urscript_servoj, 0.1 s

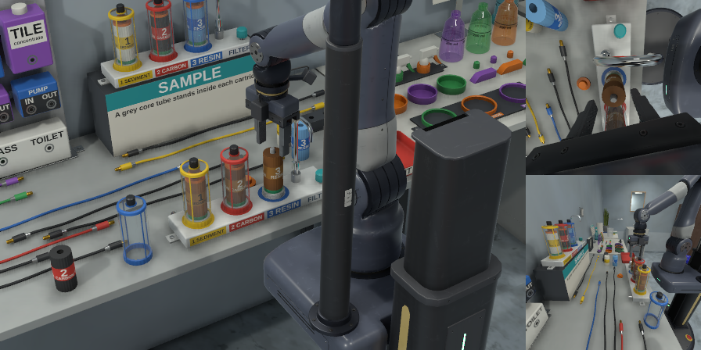R joints -7 6 116 0 58 -95, 335 35 955, 0 0 -100, -98 -21 0, 58. Torso joints 461. Base. Camera -965 821 1949, 70 -41 -58, -52 -86 -2
servoj([-0.1262, 0.1015, 2.0259, 0.0004, 1.0099, -1.6607])
rq_move(121)
set_torso([0.461])
set_base([0.000, 0.000, 0.0000])

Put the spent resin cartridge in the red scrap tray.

servoj([-0.1245, 0.1601, 2.0677, 0.0002, 0.9089, -1.6634])
set_base([0.000, 0.000, -0.0001])
